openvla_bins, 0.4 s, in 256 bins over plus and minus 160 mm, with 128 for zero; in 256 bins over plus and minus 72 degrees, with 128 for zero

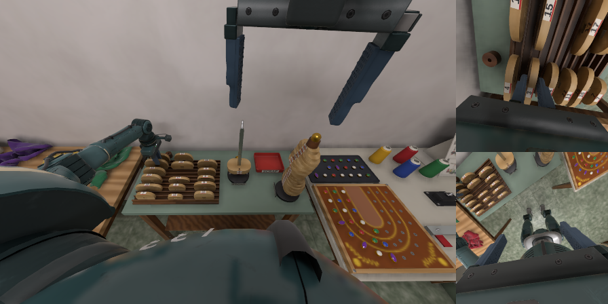R 67 -59 184, 0 69 72, 95 23 -22, 110. L -353 42 771, -1 70 72, -1 72 -70, 22. Base. Head 18 46. Camera 1432, 0 -69 -72

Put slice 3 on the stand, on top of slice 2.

128 128 128 128 128 128 255 128 129 129 129 128 128 20 128 128 128 128 128
